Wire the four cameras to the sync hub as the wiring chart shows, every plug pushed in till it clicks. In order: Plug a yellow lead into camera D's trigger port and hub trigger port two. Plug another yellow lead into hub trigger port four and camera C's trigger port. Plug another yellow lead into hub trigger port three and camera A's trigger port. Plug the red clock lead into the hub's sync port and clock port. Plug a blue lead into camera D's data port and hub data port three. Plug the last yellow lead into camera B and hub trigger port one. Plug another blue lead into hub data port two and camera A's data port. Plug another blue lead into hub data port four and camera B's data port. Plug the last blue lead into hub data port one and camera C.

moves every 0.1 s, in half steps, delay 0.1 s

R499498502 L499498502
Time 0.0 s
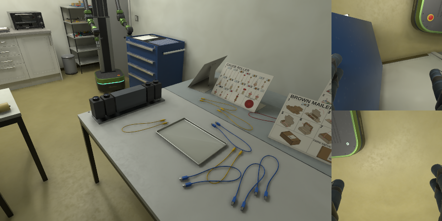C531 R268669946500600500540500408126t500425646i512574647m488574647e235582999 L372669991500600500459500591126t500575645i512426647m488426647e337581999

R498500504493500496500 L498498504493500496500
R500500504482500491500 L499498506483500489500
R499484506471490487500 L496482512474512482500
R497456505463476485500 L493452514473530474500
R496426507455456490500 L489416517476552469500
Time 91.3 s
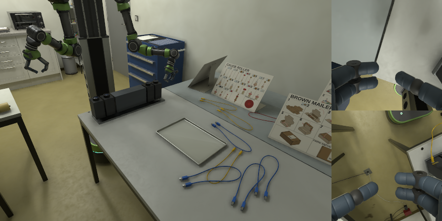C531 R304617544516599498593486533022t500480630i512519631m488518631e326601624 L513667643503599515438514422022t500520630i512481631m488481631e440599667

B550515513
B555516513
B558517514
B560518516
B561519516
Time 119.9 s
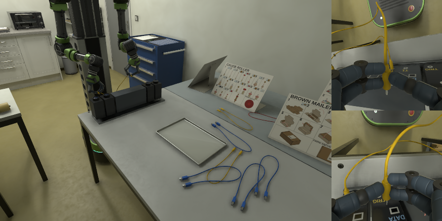C531 R379668573518598507570482569005t500488628i512510630m488510630e308599626 L432646609469595490588532535004t500511628i512490630m488490631e410601691

R521578468 L442546476498496506500
R522560474 L460530482
R518544478 L472520490497498503500
R512524489 L484510494t500497499i500503499m500503499
R504510495
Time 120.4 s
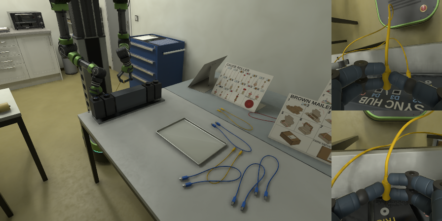C531 R383684566518598506571483568005t500488628i512510630m488510630e318600621 L419656603466593488586535537004t500511628i512490630m488490631e411601689

L497500500m500503498
hold
Lt500498499i500502499m500503499
Lt500498499i500502499
Lt500498502i500504501m500503501
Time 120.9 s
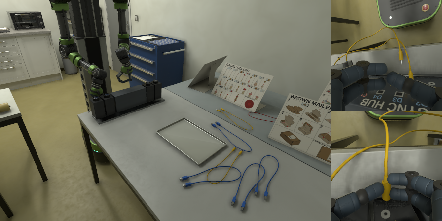C531 R384686565518598506571483568005t500488628i512510630m488510630e319601620 L418656603466593488586536537000t500508627i512492629m488492629e411601689

Lm500503501
Rt500502500i500498499m500498499 Lt500500502i500500501m500500501
Lt500499499i500501499m500502499
Lt500496497i500503498m500504498
Rt500502500i500498500m500498500 Lt500494497i500505498m500505498
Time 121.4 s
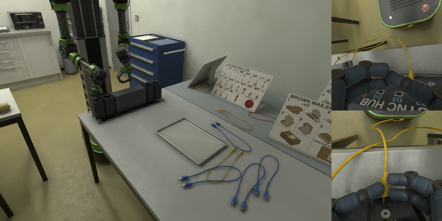C531 R384686565518598506571483568002t500489628i512508630m488509630e319601620 L419656603466593488586536537000t500507629i512495630m488495630e411601689

Rt500499502i500501501m500501501 Lt500496498i500504499
Rt500503502i500496501m500496501 Lt500500501i500500501m500500501
hold
Rt500504500 Lm500501500
Rt500502499i500499499m500499499
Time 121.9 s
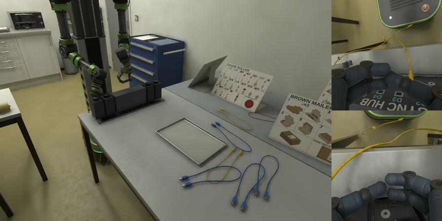C531 R384686565518598506571483568000t500492630i512506631m488506631e319601620 L419656603466593488586536537000t500506629i512496630m488496630e411601689

Rt500504497i500497498m500497498 Li500501499
Rt500506496i500495497m500496497
Ri500496498m500496498
Rt500502499i500498500m500498500
Rt500500501i500500501m500500501
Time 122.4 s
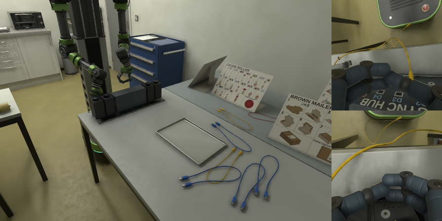C531 R384686565518598506571483568000t500495628i512503629m488503629e319601620 L419656603466593488586536537000t500506629i512496630m488496630e411601689

hold
Ri500499500
hold
hold
hold
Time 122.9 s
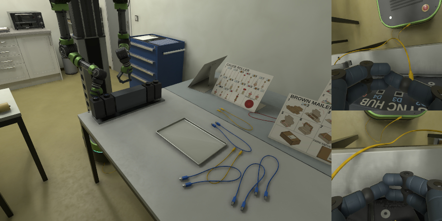C531 R384686565518598506571483568000t500494629i512504631m488504630e319601620 L419656603466593488586536537000t500506629i512496630m488496630e411601689

hold
hold
hold
hold
hold
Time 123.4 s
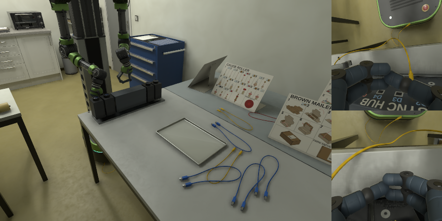C531 R384686565518598506571483568000t500494629i512504631m488504630e319601620 L419656603466593488586536537000t500506629i512496630m488496630e411601689

hold
hold
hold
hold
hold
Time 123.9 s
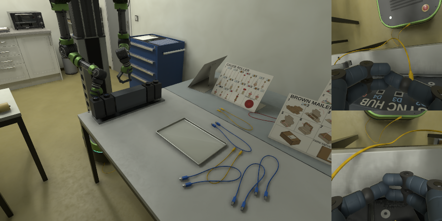C531 R384686565518598506571483568000t500494629i512504631m488504630e319601620 L419656603466593488586536537000t500506629i512496630m488496630e411601689

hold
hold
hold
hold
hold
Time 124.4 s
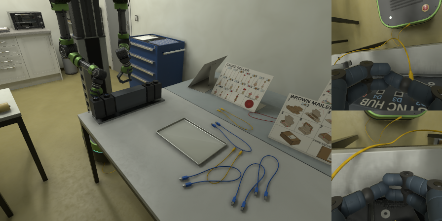C531 R384686565518598506571483568000t500494629i512504631m488504630e319601620 L419656603466593488586536537000t500506629i512496630m488496630e411601689

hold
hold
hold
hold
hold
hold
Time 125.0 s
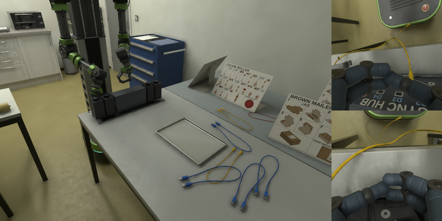C531 R384686565518598506571483568000t500494629i512504631m488504630e319601620 L419656603466593488586536537000t500506629i512496630m488496630e411601689

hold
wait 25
R497484503i500500499 Lm500500499
R495464506t500495500i500505500m500505500 Lt500505500i500495500m500495500
R494440508t500489500i500511500m500511500 Lt500511500i500488500m500489500
R494422508t500487500i500514500m500511500 Lt500513501m500486501
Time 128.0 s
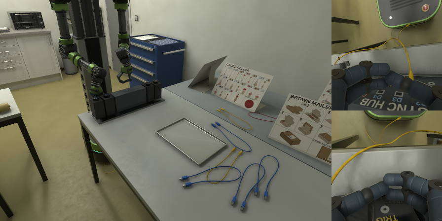C531 R383682566518598506571483568000t500492629i512506630m488506630e318600621 L419656603466593488586536537000t500508629i512494630m488494630e411601689

R491414511t500490500m500511500 Lt500510501i500489501
R490414515 Lm500493500
R488422518 Li500496500
R489436517
R491460511
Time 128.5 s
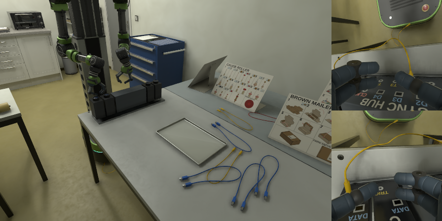C531 R381664568518598506571483568021t500480629i512518630m488518630e313600624 L419656603466593488586536537021t500520630i512481631m488481631e411601689

R495482506
hold
hold
hold
B499500500
B492500500
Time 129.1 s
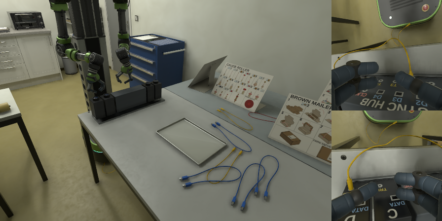C531 R381661569518598506571483568021t500480629i512518630m488519630e311599625 L419656603466593488586536537022t500520630i512481630m488481630e411601689

B480499499
B467498499
B457498499
B448497499
B440497498
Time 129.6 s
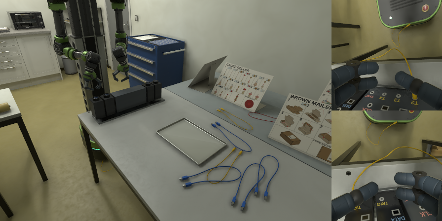C531 R370661580518598506571483568021t500480629i512518630m488519630e302599635 L408656614466593488586536536022t500520630i512481630m488481630e402601699

B436497498
B435497498
B436497498
B439497498
B445497498
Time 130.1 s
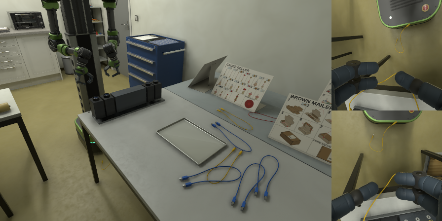C531 R349661603518598506571483568021t500480629i512518630m488519630e280599660 L387656637466593488586536536022t500520630i512481630m488481630e380601722

B453498499
R501500498 B462498499
B474499499
B487499500
hold
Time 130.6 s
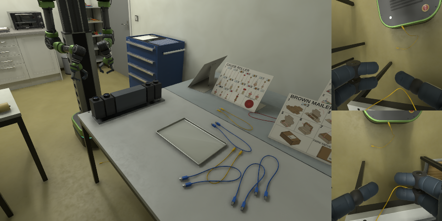C531 R332660621518598505572483567021t500480629i512518630m488519630e264599677 L370656655466593488586536535022t500520630i512481630m488481630e365601739

hold
hold
hold
hold
hold
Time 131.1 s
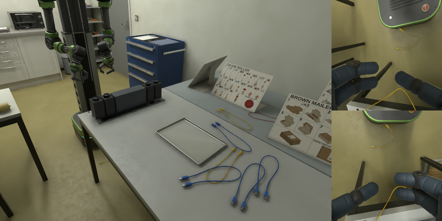C531 R333661620518598506572483567021t500480629i512518630m488519630e264599678 L371657654466593488586536536022t500520630i512481630m488481630e364601740

hold
hold
L500500500
hold
hold
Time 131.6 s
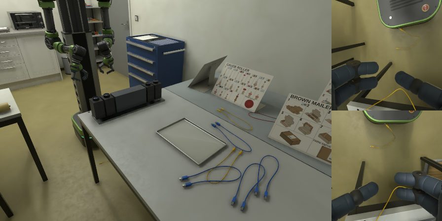C531 R332661621518598506572483567021t500480629i512518630m488519630e264599678 L371656654466593488586536536022t500520630i512481630m488481630e364601740

R497498503
hold
hold
hold
hold
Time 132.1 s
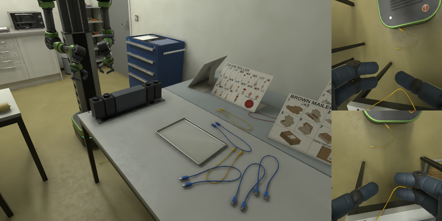C531 R332661621518598506572483567021t500480629i512518630m488519630e263599678 L371656654466593488586536536022t500520630i512481630m488481630e364601740

R500500500500510500500 L512492510500502497500
R500502497499522502500 L528482520498504493500
R503504490499538502500 L555472534496506489500
R508508481499554502500 L579466543494508488500
R511512473499570502500 L604458553493512484500
R515516469497582500500 L618452557492514481500
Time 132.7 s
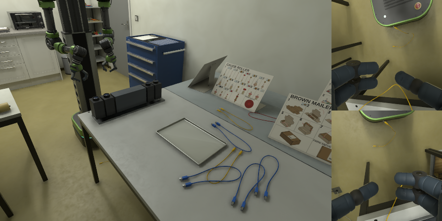C531 R333662619518598502584483552021t500480629i512518630m488519630e266600676 L379653659470595488589532532022t500520630i512481630m488481630e363601744

R515518466493586492500 L625448562492514478500
R513520464490588484500 L622448562492512478500
R510518465491590480500 L610452558491512480500
R512516466493590477500 L597458552492510481500
R512516466499590479500 L580464544493510484500
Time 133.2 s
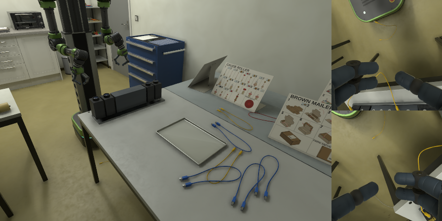C531 R336666611521596485597477492021t500480629i512518630m488519630e274601671 L406642671482597484595521521022t500520630i512481630m488481630e357600750

R512516469502590481500 L565472534496508486500
R512514469507588485500 L539482521
R510514472509584489500 L518492509498502496500
R510512475512576492500
R508510478512566494500
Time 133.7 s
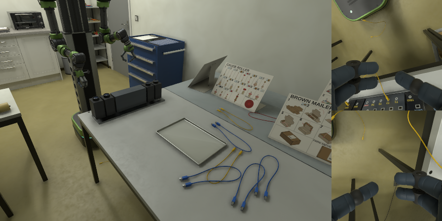C531 R339669603518594472566467433021t500480629i512518630m488519630e279601667 L419636678489598481598514515022t500520630i512481630m488481630e353599750

R508506481511556496500
R505506484510544498500
R503504490507528498500
hold
hold
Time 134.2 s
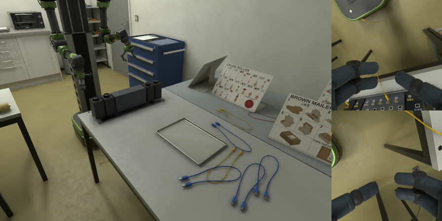C531 R341671599510596473534472410021t500480629i512518630m488519630e284601661 L419636678489597481598514515022t500520630i512481630m488481630e353599750

R499498502
hold
hold
R499502502 L499502502
R499508502e501510498 L499508502e500510500
R499516502e501518498 L499516502e500518500
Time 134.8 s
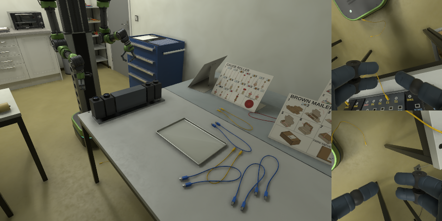C531 R341672599510596474532472409021t500480629i512518630m488519630e284601661 L419637678489597481598514515022t500520630i512481630m488481630e353599750

R499524502e501528498 L499524502e500528500
R499530502e501534498 L499530502e500534500
R499540502e501542498 L499540502e500542500
R499546502e501548498 L499546502e500548500
R500554500e501550498 L499554502e500550500
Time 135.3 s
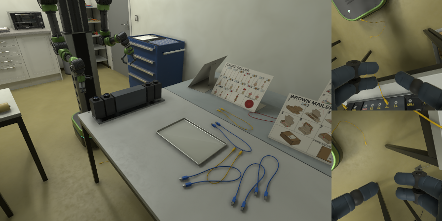C531 R341679599510596474532472409021t500480629i512518630m488519630e284607661 L419644678489597481598514515022t500520630i512481630m488481630e353605750

R500560500e503550497 L499560502e499550502
R500558500e503550497 L499558502e499550502
R499554502e501550498 L499556502e499550502
R497550503e500550500 L499550502e500550500
R497550503e500550500 L499548502e500550500
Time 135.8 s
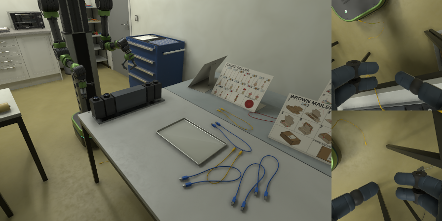C531 R341691599510596474532472409021t500480629i512518630m488519630e284618661 L419656678489597481598514515022t500520630i512481630m488481630e353616750

R499550502e500550500 L499548502e500550500
R499546502e501550498 L499546502e501550498
R500548500e501550498 L499548502e500550500
R499546502e501550498 L500546500e501550498
R499550502e501550498 L500550500e500550500
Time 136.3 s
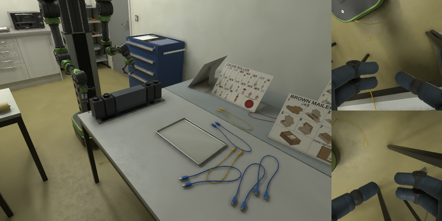C531 R341702599510596474532472409021t500480629i512518630m488519630e284629661 L419667678489597481598514515022t500520630i512481630m488481630e353627751

R499548502e501550498 L499548502e500550500
R499548502e501550498 L499548502e500550500
R500546500e501550498 L499546502e500550500
R499550502e501550498 L499550502e500550500
R499550502e501550498 L499550502e500550500
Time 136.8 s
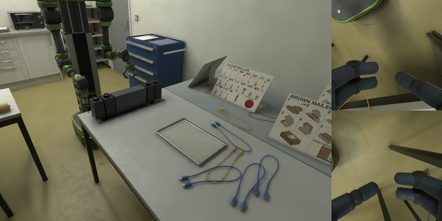C531 R341713599510596474532472409021t500480629i512518630m488519630e284640661 L419678678489597481598514515022t500520630i512481630m488481630e353638750

R499550502e501550498 L499550502e500550500
R500548500e501550498 L499548502e500550500
R500548500e501550498 L499548502e500550500
R499546502e501550498 L499548502e500550500
R499546502e500550500 L500548500e501550498
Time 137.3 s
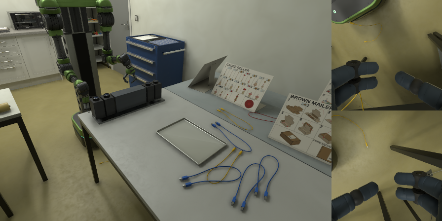C531 R341725599510596474532472409021t500480629i512518630m488519630e284651661 L419689678489597481598514515022t500520630i512481630m488481630e353649751

R499546502e500550500 L500546500e501550498
R499550502e501550498 L500550500e500550500
R499550502e501550498 L499550502e500550500
R499548502e501550498 L499548502e500550500
R500548500e501550498 L499548502e500550500
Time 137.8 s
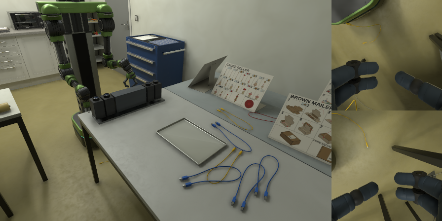C531 R341734599510596474532472409021t500480629i512518630m488519630e284662661 L419699678489597481598514515022t500520630i512481630m488481630e353660750

R500548500e501550498 L499546502e500550500
R500550500e501550498 L499550502e500550500
R499550502e500550500 L499550502e500550500
R499548502e500550500 L499550502e500550500
R499548502e500550500 L498548499e500550500
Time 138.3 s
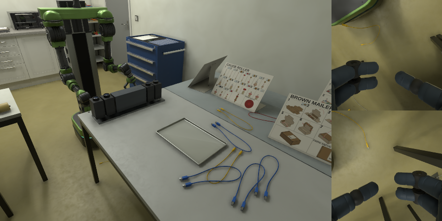C531 R341747599510596474532472409021t500480629i512518630m488519630e284673661 L419712678489597481598514515022t500520630i512481630m488481630e353671751

R500548500e501550498 L498548499e500550500
R499550502e501550498 L500548500e500550500
R500548500e501550498 L499548502e500550500
R499548502e500550500 L499548502e500550500
R497548500e500550500 L499548502e500550500
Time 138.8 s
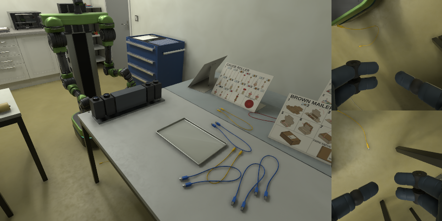C531 R341757599510596474532472409021t500480629i512518630m488519630e284684661 L419722678489597481598514515022t500520630i512481630m488481630e353683750

R497548500e500550500 L499548502e500550500
R500546500e501550498 L500546500e500550500
R500542500e500550500 L500542500e501550498
R500536500e500550500 L500536500e503550497
R499528502e500540500 L499528502e501540498
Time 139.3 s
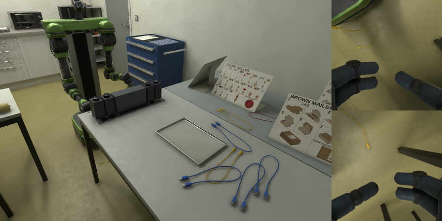C531 R341768599510596474532472409021t500480629i512518630m488519630e284695661 L419733678489597481598514515022t500520630i512481630m488481630e353694750

R499520502e500526500 L499520502e500528500
R500512500e501514498 L499512502e500514500
R500506500
hold
hold
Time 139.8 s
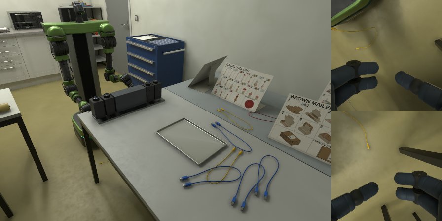C531 R341771599510596474532472409021t500480629i512518630m488519630e284701661 L419736678489597481598514515022t500520630i512481630m488481630e353699750

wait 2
R499504502 L500506500
R499512502e501512498 L500512500e500512500
R499524502e501524498 L500522500e500524500
R500534500e501536498 L499532502e500536500
R500540500e501544498 L499540502e500544500
R500548500e501548498 L499550502e499548502
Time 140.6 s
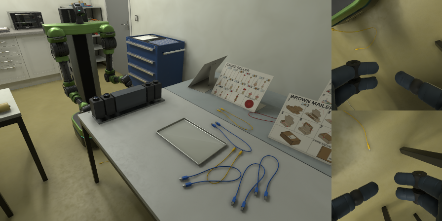C531 R341775599510596474532472409021t500480629i512518630m488519630e284704661 L419740678489597481598514515022t500520630i512481630m488481630e353703750

R500558500e501550498 L500558500e499550502
R500560500e501550498 L500560500e499550502
R499556502e501550498 L500556500e499550502
R499550502e500550500 L499550502e499550502
R499548502e500550500 L499548502e500550500
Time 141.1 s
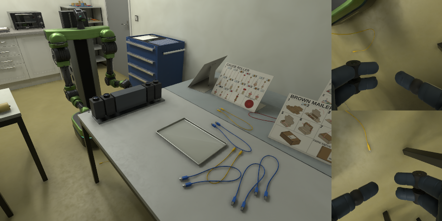C531 R341787599510596474532472409021t500480629i512518630m488519630e284715661 L419752678489597481598514515022t500520630i512481630m488481630e353714750

R500548500e501550498 L499548502e500550500
R500550500e501550498 L500550500e500550500
R499548502e501550498 L500550500e500550500
R499550502e500550500 L500550500e500550500
R499550502e500550500 L499548502e500550500
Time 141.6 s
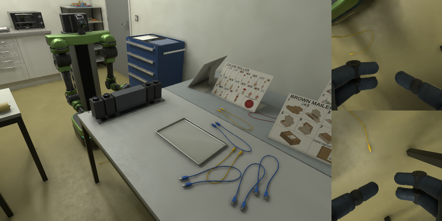C531 R341798599510596474532472409021t500480629i512518630m488519630e284726661 L419763678489597481598514515022t500520630i512481630m488481630e353725750

R500548500e501550498 L499548502e500550500
R500546500e501550498 L499546502e500550500
R500548500e501550498 L500550500e500550500
R499550502e500550500 L500550500e500550500
R499550502e500550500 L500548500e500550500
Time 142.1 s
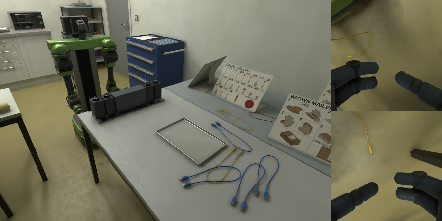C531 R341809599510596474532472409021t500480629i512518630m488519630e284737661 L419774678489597481598514515022t500520630i512481630m488481630e353736751

R500548500e500550500 L500546500e500550500
R500548500e501550498 L500548500e500550500
R500548500e501550498 L500548500e500550500
R500550500e501550498 L499550502e500550500
R500550500e501550498 L499550502e499550502
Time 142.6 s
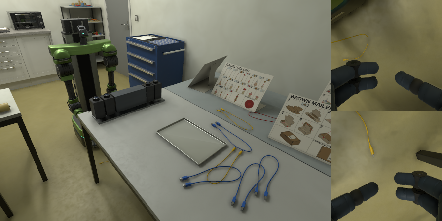C531 R341820599510596474532472409021t500480629i512518630m488519630e284748661 L419785678489597481598514515022t500520630i512481630m488481630e353747750

R500548500e500550500 L499548502e500550500
R499548502e500550500 L500550500e500550500
R499548502e500550500 L500548500e500550500
R499548502e500550500 L500548500e500550500
R500548500e501550498 L500548500e500550500
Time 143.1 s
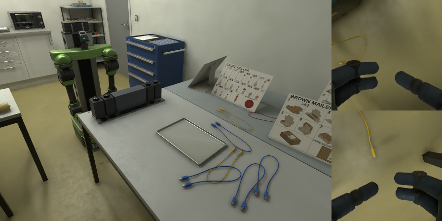C531 R341832599510596474532472409021t500480629i512518630m488519630e284759661 L419797678489597481598514515022t500520630i512481630m488481630e353758750

R500548500e501550498 L500548500e500550500
R500548500e501550498 L500548500e500550500
R500548500e501550498 L499548502e500550500
R500544500e500550500 L499546502e500550500
R500538500e500550500 L499538502e501550498
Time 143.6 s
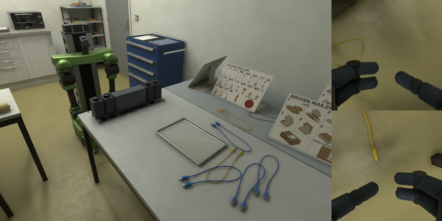C531 R341842599510596474532472409021t500480629i512518630m488519630e284770661 L419807678489597481598514515022t500520630i512481630m488481630e353769750

R500530500e499542502 L500528500e501542498
R500520500e500528500 L500518500e501528498
L500510500
hold
hold
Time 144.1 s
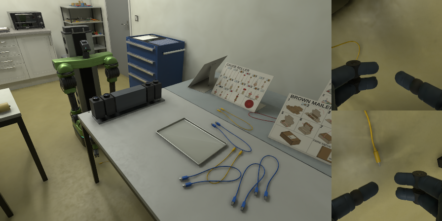C531 R341849599510596474532472409021t500480629i512518630m488519630e284778661 L419813678489597481598514515022t500520630i512481630m488481630e353777750

hold
R502512501503496503500
R505526504508494506500
R512546504511490512500
R519562502514486514500
R521568499516484515500
